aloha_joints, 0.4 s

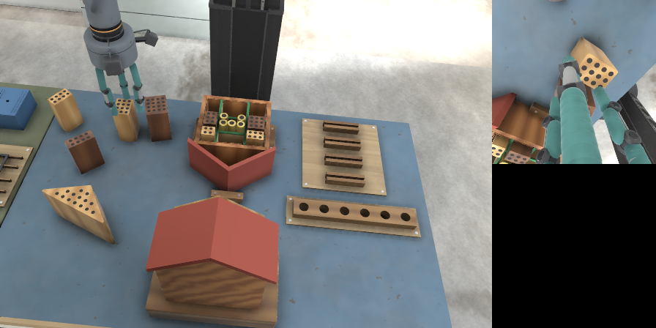R joints 55 -35 46 104 -5 32 -19, 517 -256 944, 4 1 -100, -22 -98 -2, 54. Torso joints 873. Base. Camera 1177 45 1666, -58 0 -81, -8 100 6
[0.965, -0.611, 0.808, 1.811, -0.084, 0.565, -0.328, 0.42, 0.873, 0.000, 0.000, 0.000]

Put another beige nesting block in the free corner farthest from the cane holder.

[1.076, -0.542, 0.896, 1.619, -0.163, 0.713, -1.122, 0.42, 0.873, 0.000, 0.000, 0.000]
